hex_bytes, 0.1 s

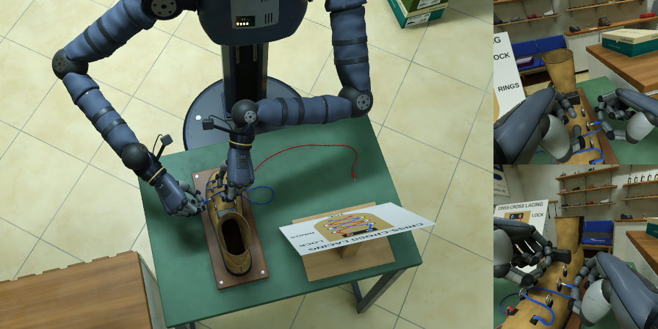R -122 1516 548, 75 66 -8, 20 -34 -92, 0, tips 17 36 107, 19 52 108, 7 44 67, -10 41 60, -21 40 54. L -78 1482 571, -44 86 -27, -29 15 94, 5, tips 17 -33 107, 18 -62 108, 7 -44 74, -10 -40 66, -21 -39 59. Base. Camera 1589, -1 92 40, 100 1 0

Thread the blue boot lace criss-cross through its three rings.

8227FC8027FA7B081AFFF8008008008008008008008008008008008008008008007FE8008058277F2821F24800800800800800800800800800800800800800800800800800800
